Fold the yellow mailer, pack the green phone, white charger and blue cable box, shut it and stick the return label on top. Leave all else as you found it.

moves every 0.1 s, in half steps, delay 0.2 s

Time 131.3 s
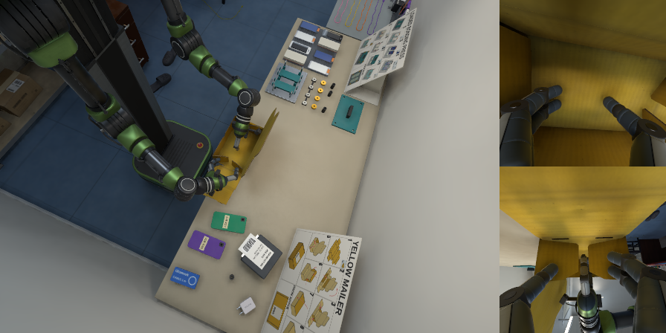C569 R494750341535557574408505539072t500455645i512544647m488545647e396697361 L509758375500600491465492407060t500539645i512462647m488461647e451695453

R488490468491492495500
R492492479
hold
R498500498
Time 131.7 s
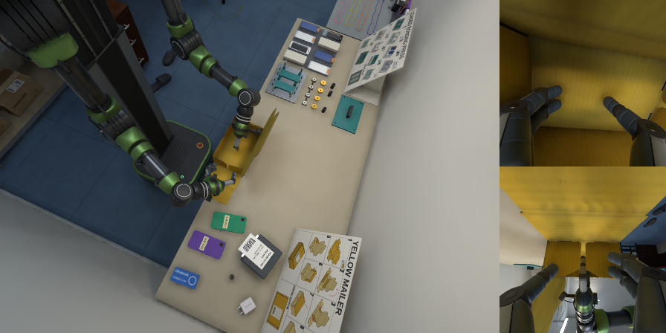C569 R491749335534559573407510536072t500455646i512544647m488544646e397697360 L509758375500600491465492407060t500539645i512462646m488461646e451695453

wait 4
R502502498
hold
hold
Lm500505502
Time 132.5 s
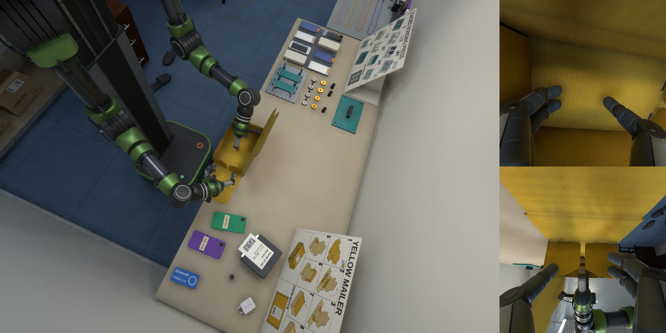C569 R490749334533560573407511534072t500455646i512544647m488544647e397697359 L509758375500600491465492407060t500539645i512462646m488461646e451695453

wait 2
R491488477491494495500t500505500i500495500m500495500 Lm500505503
R481476457479488491500
R472474446461480485500t500505500i500495500m500495500
R467482454448474484500t500503500
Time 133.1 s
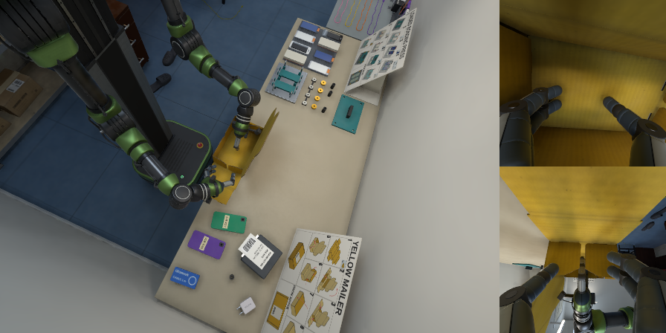C569 R490748332533562571406513532068t500457646i512542647m488542647e397697359 L509758376500600491465492407060t500539645i512462646m488462646e451695453

R466492462438472483500t500509499i500493500m500493500
R468496468432470482500t500501500i500499500m500499500
R470498468429468484500t500499500 Lm500505502
R470498466429466484500
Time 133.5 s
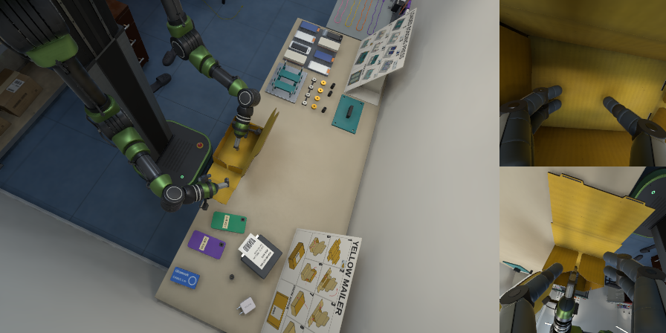C569 R485745324531576557405527515059t500462645i512538647m488538647e395697360 L509758375500600492465492407060t500539645i512462646m488461647e451695453

R472498462431466486500
R472500460431464486500
R477500459433462488500
R479502459433460490500
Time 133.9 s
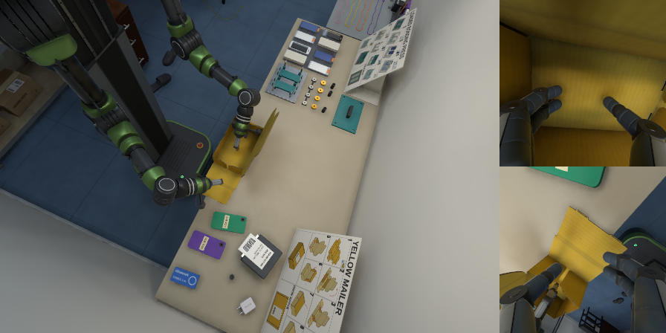C569 R479745317532592524409537478059t500461645i512538647m488538647e391698365 L509758376500600491465492407060t500539645i512462646m488462647e451695453

R481502457434460492500
R483502460434458492500
R487500460436454492500
R490502465438452495500
